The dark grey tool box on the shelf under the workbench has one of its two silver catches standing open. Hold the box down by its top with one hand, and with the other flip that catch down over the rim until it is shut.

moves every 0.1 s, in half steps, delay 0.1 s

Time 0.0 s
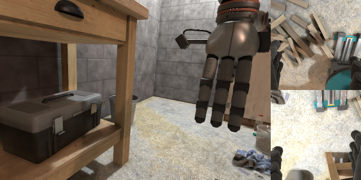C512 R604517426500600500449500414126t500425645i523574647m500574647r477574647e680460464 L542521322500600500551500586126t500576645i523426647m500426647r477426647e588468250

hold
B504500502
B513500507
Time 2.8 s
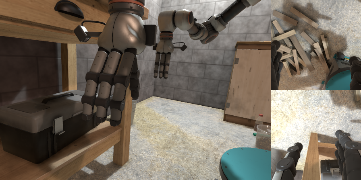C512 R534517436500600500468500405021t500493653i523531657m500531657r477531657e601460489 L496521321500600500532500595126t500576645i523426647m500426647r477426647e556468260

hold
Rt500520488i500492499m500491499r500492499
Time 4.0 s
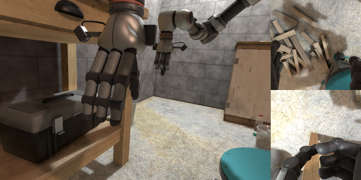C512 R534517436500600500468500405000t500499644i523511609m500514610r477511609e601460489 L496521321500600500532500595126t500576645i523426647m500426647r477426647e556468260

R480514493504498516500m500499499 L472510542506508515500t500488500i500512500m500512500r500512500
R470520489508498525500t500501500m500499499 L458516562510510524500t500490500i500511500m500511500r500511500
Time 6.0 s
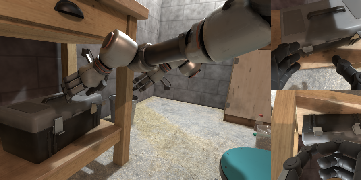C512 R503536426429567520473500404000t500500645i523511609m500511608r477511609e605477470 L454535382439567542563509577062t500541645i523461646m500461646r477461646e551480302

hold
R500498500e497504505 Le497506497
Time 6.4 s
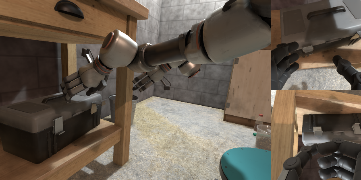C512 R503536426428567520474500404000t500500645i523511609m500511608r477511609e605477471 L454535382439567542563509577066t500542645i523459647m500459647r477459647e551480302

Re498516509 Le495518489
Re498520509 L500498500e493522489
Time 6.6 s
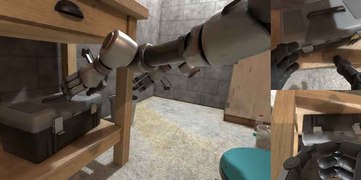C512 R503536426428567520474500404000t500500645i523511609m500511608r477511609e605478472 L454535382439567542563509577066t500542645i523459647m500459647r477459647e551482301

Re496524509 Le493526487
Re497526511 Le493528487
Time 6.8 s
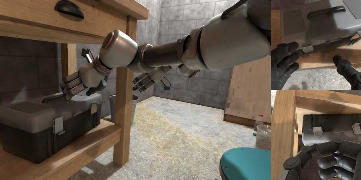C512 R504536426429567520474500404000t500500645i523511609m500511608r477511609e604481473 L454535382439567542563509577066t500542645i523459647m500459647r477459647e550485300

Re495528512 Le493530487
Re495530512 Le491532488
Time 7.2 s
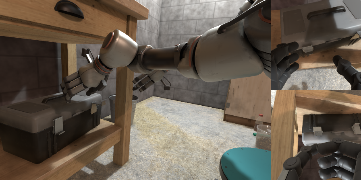C512 R503536426428567519474500404000t500500645i523511609m500511608r477511609e603487475 L454535382439567542563509577066t500542645i523459647m500459647r477459647e549491297

Re494530510 Le489530490
Re494530508 Le490530492
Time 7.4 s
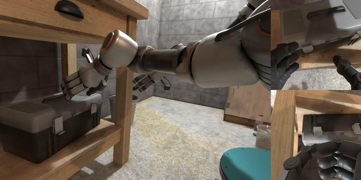C512 R504536426428567519474500404000t500500645i523511609m500511608r477511609e603490476 L454535382439567542563509577066t500542645i523459647m500459647r477459647e548495296

Re494530508 Le490530492
Re492530508 Le490530492
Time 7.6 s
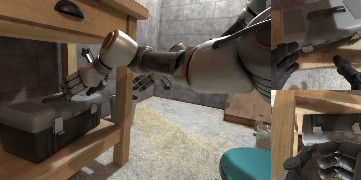C512 R504536426429567519474500404000t500500645i523511609m500511608r477511609e602494477 L454535382439567542563509577066t500542645i523459647m500459647r477459647e546498295

Re491530506 Le488530495
Re491530506 Le488530495
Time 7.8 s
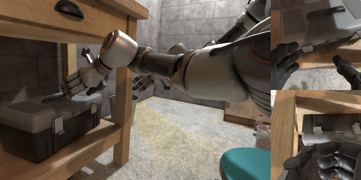C512 R503536426428567519474500404000t500500645i523511609m500511608r477511609e601497478 L454535382439567542563509577066t500542645i523459647m500459647r477459647e545502294

R500502500e491530506 Le488530495
Re491528506 Le489528497
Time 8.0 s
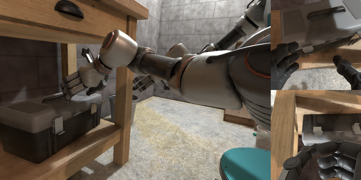C512 R504536426428567519474500404000t500500645i523511609m500511608r477511609e600500479 L454535382439567542563509577066t500542645i523459647m500459647r477459647e544505294

Re491522504 Le491522498
Re493518504 Le491518498
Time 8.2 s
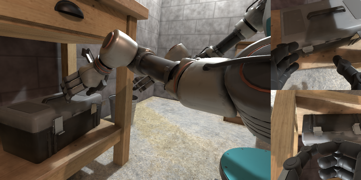C512 R503536426428567520474500404000t500500645i523511609m500511608r477511609e599504480 L454535382439567542563509577066t500542645i523459647m500459647r477459647e543510293

Re494514501 L500502500e494514500
R500502500 Le496510499
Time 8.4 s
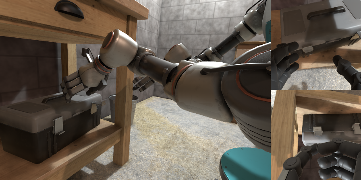C512 R503536426428567520474500404000t500500645i523511609m500511608r477511609e599505480 L454535382439567542563509577066t500542645i523459647m500459647r477459647e542511293

hold
hold
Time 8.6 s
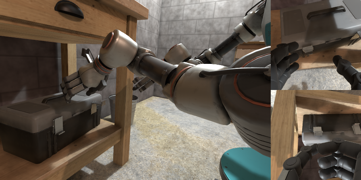C512 R503536426429567520474500404000t500500645i523511609m500511608r477511609e598507480 L454535382439567542563509577066t500542645i523459647m500459647r477459647e542512293

hold
hold
R483508504501500504500 L486506518501504506500
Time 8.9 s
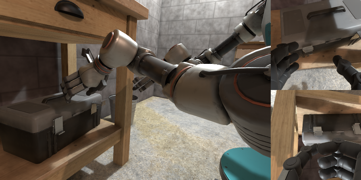C512 R503536426429567520473500404000t500500645i523511609m500511608r477511609e598507480 L454535382439567542563509577066t500542645i523459647m500459647r477459647e542512293

R463516507502498508500 L471510538502508510500
R443526512502498510500 L459516556506510515500
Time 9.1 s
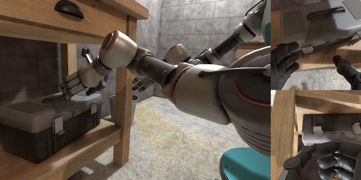C512 R502536427428566520473500404000t500500645i523511609m500511608r477511609e598507480 L452536384438566543563510577066t500542645i523459647m500459647r477459647e541512294

R432530517503498514500 L447518567507514519500
R428532516504496516500 L444520572507516521500
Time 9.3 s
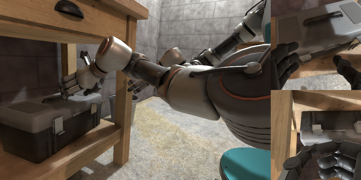C512 R496539428425563520474500403000t500500645i523511609m500511608r477511609e596507478 L448537390436562547566512574066t500542645i523459647m500459647r477459647e540512299

R428532516503496514500 L445520574507514521500e481486573
R432530515503496514500 L448520571507514521500
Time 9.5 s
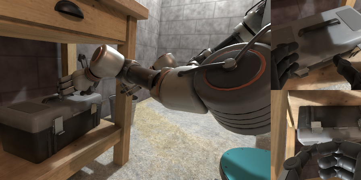C512 R487542430422559520475500403000t500500645i523511609m500511608r477511609e594507476 L441539398435556552569515570066t500542645i523459647m500459647r477459647e538510307

R437526514502496514500 L450516562507514519500
R451520510501496510500 L463512549505510513500
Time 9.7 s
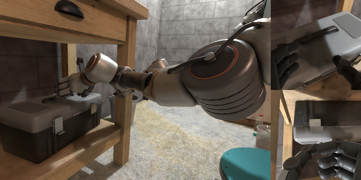C512 R480546432419555520476500403000t500500645i523511609m500511608r477511609e592508473 L435542406434549557572518567066t500542645i523459647m500459647r477459647e536508316

R467514508501498506500e487494489 L475508533504506509500
R484506504501498504500 L486504518
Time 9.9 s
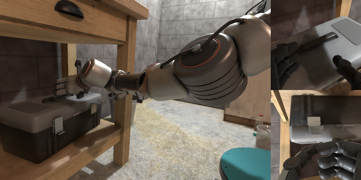C512 R473549433416551519477500403000t500500645i523511609m500511608r477511609e589507470 L430543413434544561574521564066t500542645i523459647m500459647r477459647e534504326

hold
hold
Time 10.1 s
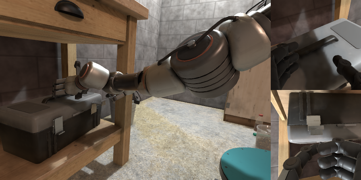C512 R472549433416550519478500402000t500500645i523511609m500511608r477511609e589507470 L429543414434542562574522564066t500542645i523459647m500459647r477459647e534503327

hold
R490502502 L501512498
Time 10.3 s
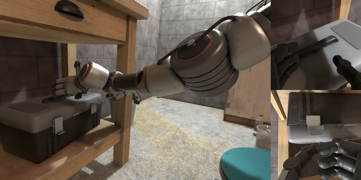C512 R472549433415550519478500402000t500500645i523511609m500511608r477511609e589507470 L429543414434542562574522564066t500542645i523459647m500459647r477459647e534503328

R481502505 L501524498
R474504504 L500528498
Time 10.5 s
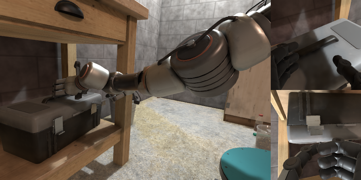C512 R471549433415550519478500402000t500500645i523511609m500511608r477511609e589507470 L429544414434543562574522564066t500542645i523459647m500459647r477459647e534503328

R472506505 L500524498
R470510505 L502524500
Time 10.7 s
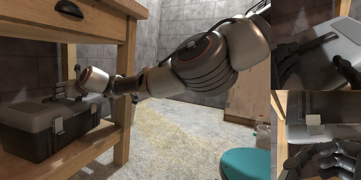C512 R468549434415550519478500402000t500500645i523511609m500511608r477511609e587507468 L429547414434543562574522564066t500542645i523459647m500459647r477459647e535503330

R472516505 L504526499
R477524506 L503534497
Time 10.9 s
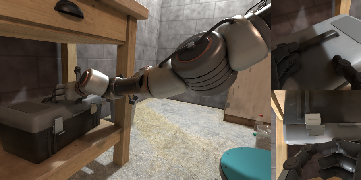C512 R465550435415550519478500402000t500500645i523511609m500511608r477511609e585506466 L429548414434542562574522564065t500542645i523459647m500459647r477458647e536503331

R484532504 L503540495498500499500
R494540501 L503542495t500504500r500504500
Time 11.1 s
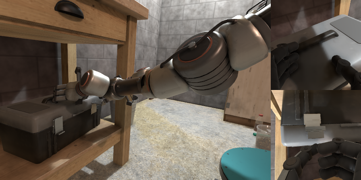C512 R462552435415550519478500402000t500500645i523511609m500511608r477511609e584506463 L430549414434541563574522564063t500540645i523459647m500459647r477456646e536503332

R502546500
R503546497 Lt500506501r500507501
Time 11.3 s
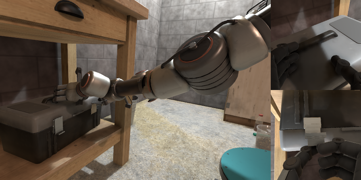C512 R462556435415549519478500402000t500500645i523511609m500511608r477511609e584507461 L430549414433540563574522564062t500539644i523459647m500459647r477455646e536504333

R502548500 L500540492t500507501
R493550504 Lt500508501r500509501
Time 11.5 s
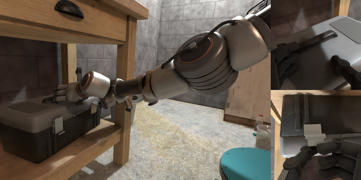C512 R463561435415549519478500402000t500500645i523511609m500511608r477511609e584509458 L430549414433539563574522564062t500539644i523459647m500459647r477455646e536504333

R485548506 Lt500509501
R479540507 Lt500509501r500509500
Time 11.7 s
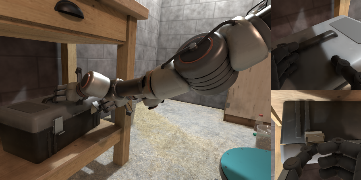C512 R462566435415549519478500402000t500500645i523511609m500511608r477511609e583510454 L430549414433539563574522564063t500539644i523459647m500459647r477456646e536504333

R477534508 Lt500509501r500510500
R479526507 Lt500510501
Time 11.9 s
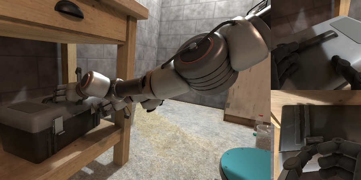C512 R460569436415549519478500402000t500500645i523511609m500511608r477511609e583510452 L430549414433539563574522564063t500540645i523459647m500459647r477456647e536504333

R481520507 Lr500510500
R481518507 L505540495t500510501r500511500
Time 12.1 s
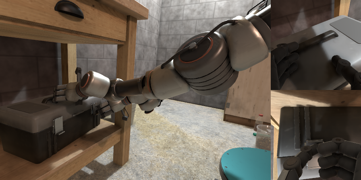C512 R458571437415549519478500402000t500500645i523511609m500511608r477511609e581509448 L430549414433539563574522564063t500540645i523459647m500459647r477456646e536504333

R481516507 L509540494t500511501
R481516507 L511540493t500512500r500512500
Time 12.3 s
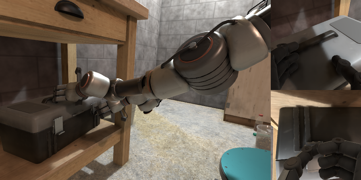C512 R457572437415549519478500402000t500503643i523511609m500511608r477511609e579508445 L430549414433539563574522564063t500540645i523459647m500459647r477456647e536504333

R483516504
Rt500494504 L507540494t500514500r500513499
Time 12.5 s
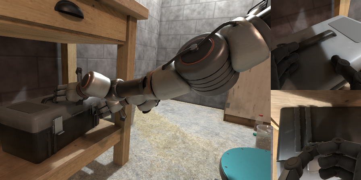C512 R456572438415549519478500402000t500505641i523511609m500511608r477511609e578507443 L430549414433539563574522564062t500539645i523459647m500459647r477456647e537504332

R492514500 Lr500514499
Rt500493505 Lt500515500
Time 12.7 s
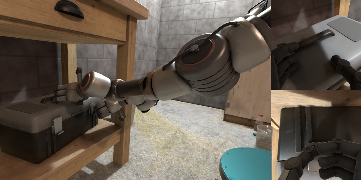C512 R455573438415549519478500402000t500505641i523511609m500511608r477511609e577507441 L430549414433539563573522564063t500539645i523459647m500459647r477456647e537505332

Rt500491506 Lr500515499
Rt500490507 L507542494t500516499r500515498
R494516500t500489507 L509546494
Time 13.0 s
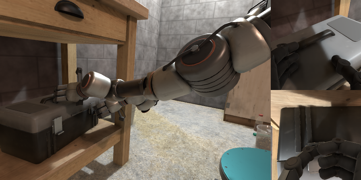C512 R455573438415549519478500402000t500505641i523511609m500511608r477511609e577507441 L430549414433539563573522564063t500540645i523459647m500459647r477457647e537505332

R492518500t500488508 L511548493t500516499r500515498
R490520501t500489507 L509550494t500516499
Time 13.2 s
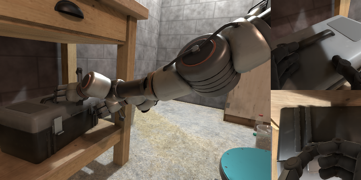C512 R455573438415549519478500402000t500505641i523511609m500511608r477511609e577506441 L430549414433539563573523564064t500541645i523459647m500459647r477458647e537505332

R490522502t500488508 L507550494t500516499
R492524502t500487508
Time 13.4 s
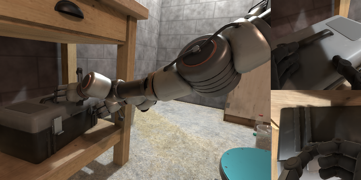C512 R454572438415548519478500402000t500504642i523511609m500511608r477511609e576506439 L431549414433538563573523564065t500542645i523459647m500459647r477458647e537505332

Lr500515498
Rt500485509
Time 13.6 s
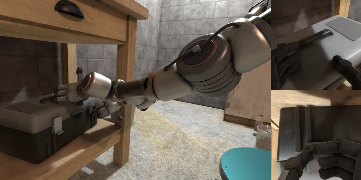C512 R453573439414548519478500402000t500504642i523511609m500511608r477511609e574504436 L431549414433538563573523564065t500542645i523459647m500459647r477458647e538505332

hold
R500522498t500484509
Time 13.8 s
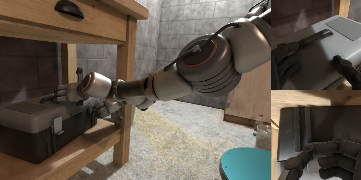C512 R453573439414548519478500402000t500504642i523511609m500511608r477511609e574504436 L431549414433538563573523564065t500542645i523459647m500459647r477459647e538505332

R500510498t500483510 L503548497
R500496500t500482509e519516526 L500542498
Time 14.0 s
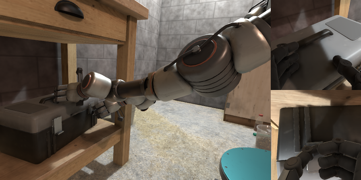C512 R453572438414548519479499402000t500502643i523511609m500511608r477511609e575505437 L431549413433538563573523564066t500543644i523459647m500459647r477459647e538505332

R507492504t500483508 L501528498t500513500
R517490504t500485506 L507510494
